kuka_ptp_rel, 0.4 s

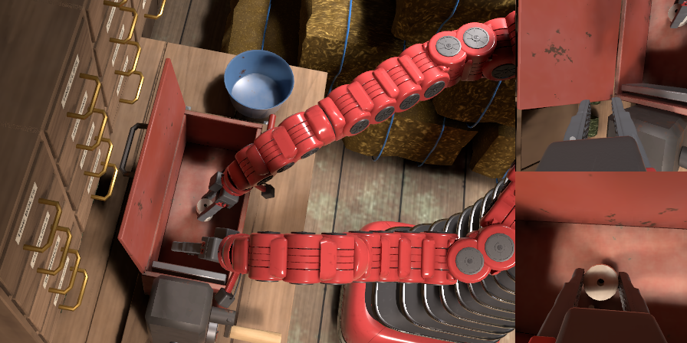R joints -12 26 -13 0 -16 -18 43, 732 165 76, 42 13 -90, 1 -99 -14, 40. L joints 61 21 -28 18 0 -36 -101, 736 359 329, 64 -20 -74, -77 -17 -62, 25. Torso joints 791. Camera 634 821 1666, 0 -44 -90, -98 -17 9

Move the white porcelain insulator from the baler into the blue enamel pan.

R: PTP_REL {A1 17.58, A2 2.89, A3 -12.34, A4 -2.44, A5 -0.68, A6 -0.04, A7 8.46}
R: GRIP(30.3)
L: PTP_REL {A1 -0.02, A2 -0.11, A3 -0.11, A4 0.20, A5 -0.37, A6 -0.18, A7 -0.18}
